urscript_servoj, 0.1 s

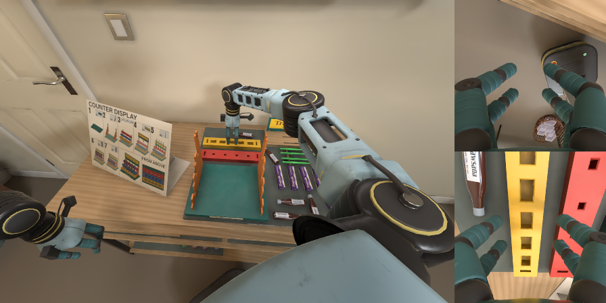R joints 84 39 -103 46 99 -75 -139, 594 -386 81, -1 0 -100, -82 57 1, 64, tips 18 -40 131, 19 40 131, -19 40 131, -19 -40 131. L joints 69 58 -81 114 76 -87 127, 426 220 107, -1 1 -100, -33 -94 -1, 31, tips 19 23 131, 19 -24 131, -19 -24 131, -19 24 131. Torso joints 702. Base. Head -33 48. Camera 120 -44 621, 56 -37 -74, -55 -83 0
servoj([1.4657, 0.6828, -1.8009, 0.7957, 1.7205, -1.3114, -2.4268]) # right
rq_move(109) # right
set_thumb([0.018, -0.040, 0.131]) # right
set_index([0.019, 0.040, 0.131]) # right
set_middle([-0.019, 0.040, 0.131]) # right
set_ring([-0.019, -0.040, 0.131]) # right
servoj([1.2066, 1.0046, -1.4153, 1.9863, 1.3303, -1.5219, 2.2090]) # left
rq_move(184) # left
set_thumb([0.019, 0.023, 0.131]) # left
set_index([0.019, -0.024, 0.131]) # left
set_middle([-0.019, -0.024, 0.131]) # left
set_ring([-0.019, 0.024, 0.131]) # left
set_torso([0.702])
set_base([0.000, 0.000, 0.0000])
set_head([-0.5833, 0.8366])

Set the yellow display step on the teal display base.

servoj([1.4431, 0.6611, -1.7902, 0.7415, 1.7284, -1.2925, -2.4114]) # right
rq_move(108) # right
rq_move(183) # left
set_middle([-0.019, -0.023, 0.131]) # left
set_base([0.000, 0.000, -0.0003])
